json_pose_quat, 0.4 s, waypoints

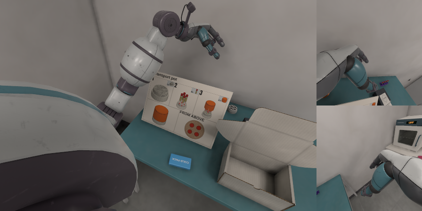R 762 -646 431, 29 57 -77, 88 -47 -1, 58, tips 22 4 155, 22 112 157, 9 54 91. L 696 400 426, 38 -72 -58, -90 -42 -7, 60, tips 22 -2 153, 22 -112 155, 8 -54 93. Base. Head 52 43. Camera 106 65 684, 45 57 -68, 79 -62 0
{"right": {"position": [0.762, -0.646, 0.431], "rotation": [0.182, -0.806, -0.482, -0.290], "gripper": 0.058, "thumb": [0.022, 0.004, 0.155], "index": [0.022, 0.112, 0.157], "middle": [0.009, 0.054, 0.091]}, "left": {"position": [0.696, 0.400, 0.426], "rotation": [0.219, 0.740, -0.491, 0.405], "gripper": 0.060, "thumb": [0.022, -0.002, 0.153], "index": [0.022, -0.112, 0.155], "middle": [0.008, -0.054, 0.093]}, "base": [0.000, 0.000, 0.000], "head": [0.903, 0.752]}

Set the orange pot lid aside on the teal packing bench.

{"right": {"position": [0.762, -0.646, 0.430], "gripper": 0.062, "thumb": [0.021, 0.005, 0.154], "index": [0.021, 0.114, 0.156], "middle": [0.009, 0.054, 0.093]}, "left": {"position": [0.708, 0.521, 0.426], "rotation": [0.223, 0.739, -0.507, 0.384], "gripper": 0.062, "index": [0.021, -0.115, 0.154], "middle": [0.008, -0.054, 0.092]}, "head": [0.901, 0.751]}
